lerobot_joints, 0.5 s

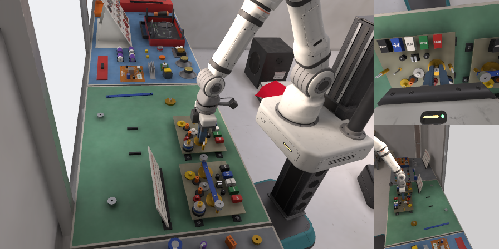R joints 2 26 130 0 25 9, 452 -13 50, -1 0 -100, 18 98 0, 12. Torso joints 531. Base. Camera 852 659 730, -35 -69 -63, -92 37 10
{"j1.pos": 1.7, "j2.pos": 25.7, "j3.pos": 130.1, "j4.pos": -0.4, "j5.pos": 24.8, "j6.pos": 9.0, "grip.pos": 11, "t1.pos": 531.0, "forward.pos": 0.0, "left.pos": 0.0, "turn_left.pos": 0.0}

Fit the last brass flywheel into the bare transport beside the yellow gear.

{"j1.pos": 1.9, "j2.pos": 25.8, "j3.pos": 130.3, "j4.pos": 0.5, "j5.pos": 24.0, "j6.pos": 8.0, "grip.pos": 25, "t1.pos": 531.0, "forward.pos": -0.1, "left.pos": 0.0, "turn_left.pos": 0.0}
